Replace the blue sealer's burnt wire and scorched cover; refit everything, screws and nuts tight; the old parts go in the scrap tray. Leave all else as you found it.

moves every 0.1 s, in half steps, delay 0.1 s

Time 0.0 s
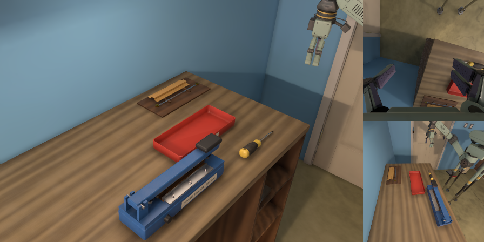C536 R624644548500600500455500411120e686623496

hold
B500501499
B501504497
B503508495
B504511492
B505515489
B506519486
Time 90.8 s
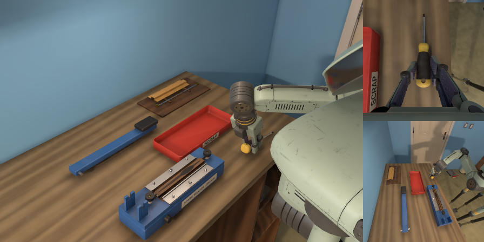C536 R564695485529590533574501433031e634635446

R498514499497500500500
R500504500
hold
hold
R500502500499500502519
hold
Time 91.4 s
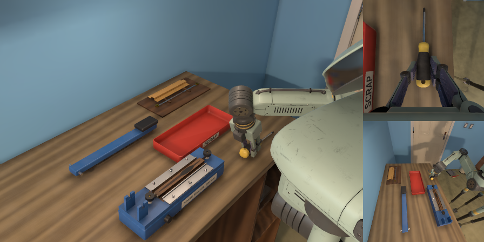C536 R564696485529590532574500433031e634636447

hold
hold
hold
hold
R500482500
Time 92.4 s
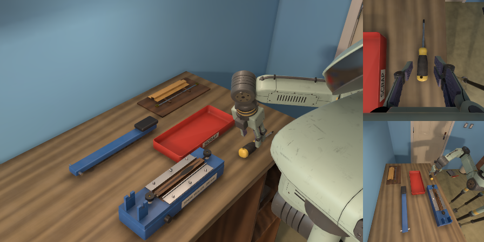C536 R564680485529591531573500431050e633627444

R474460481495570507500e447460526
R469482478494582508500e449468527
R466496476496588509500e455474522
R466502476497590510500e468480514
R466502476499590512500e478482506
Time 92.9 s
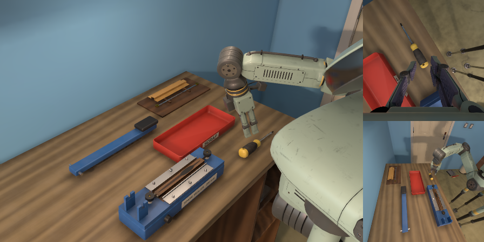C536 R556673479534594504512500401033e621618450

R467500477502588511500e487482498
R467500477505590511500e499502502
R465500477507590510500e506512502
R464500479507590510500e512520504
R466500478507590507500e514518500
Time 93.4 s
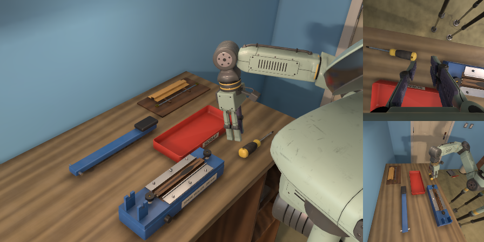C536 R546673473518597485434501425033e620619451

R466502478508588506500e517520500
R464502479511590505500e516518499
R465500480512590504500e512518501
R466500478512590501500e507518505
R468500480510588500500e499516509
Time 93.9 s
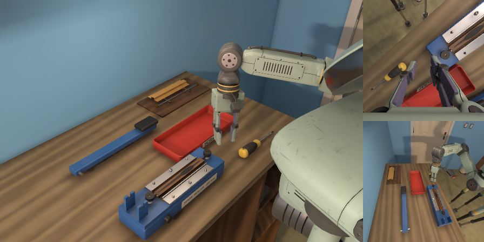C536 R537673467501599487400501499033e623623451

R465500480510590500500e491514513
R465500480510590497500e482498512
R468500480509590494500e472490515
R471502482507580493500e470500521
R476508485505564493500e473498517
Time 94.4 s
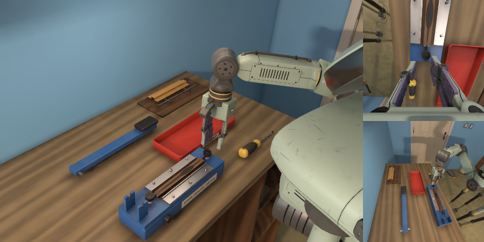C536 R528673461498600498432500573033e618623455

R486510492502540497500
R493504495501518498500
hold
hold
hold
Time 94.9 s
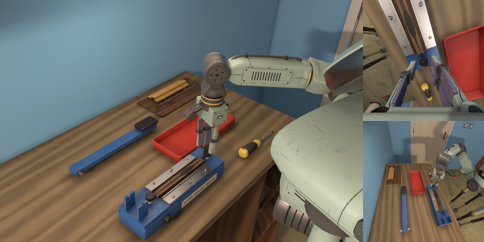C536 R525675460500600500452500588033e615622456

R502512501500508500500
R502522501500518500500
R500526500499520502500
R500522500499518502500
R500514500500510500500
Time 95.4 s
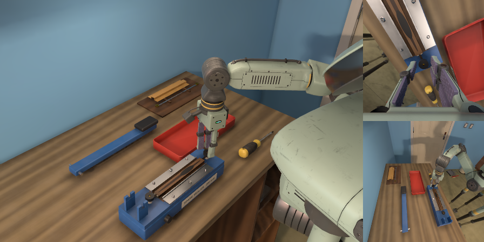C536 R525680460500600499464501593033e616622456

hold
hold
R501500498500500500467
hold
hold
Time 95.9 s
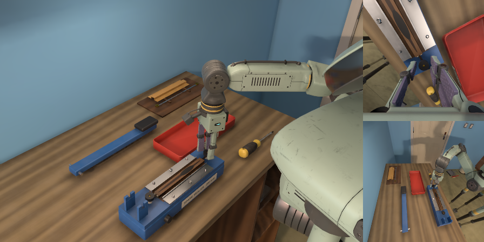C536 R525680460500600500465500594027e616622456

hold
hold
hold
hold
hold
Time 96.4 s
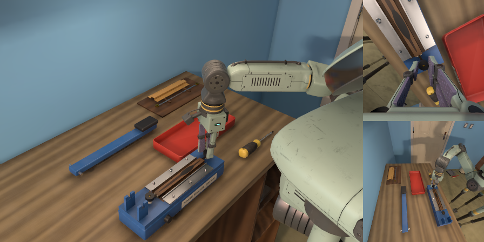C536 R525680460500600500465500594022e616622456

hold
hold
R498500499500452500500
R498500499500404500500e496544522
R498500499500382500500
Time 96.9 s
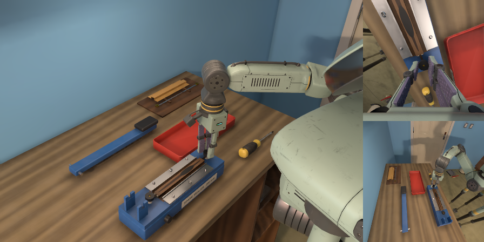C536 R525680460500600500436500576022e615627458

R498500499500382500500
R498500499499380502500e493548520
R498500499499382502500e498514506
R498500499500384500500e498506503
R498500499500382500500e499502502
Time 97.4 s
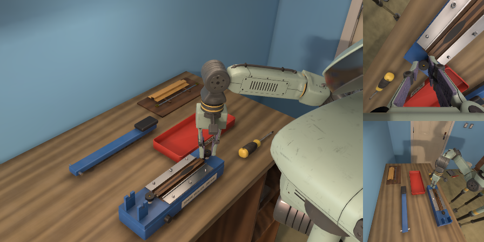C536 R525680460500600500402500479022e614635462

R500500497500380500500e500500500
R500500497500384500500e500500500
R500500497498384499500e501494498
R500500497498382499500e499502502
R500500497500382500500e497500500
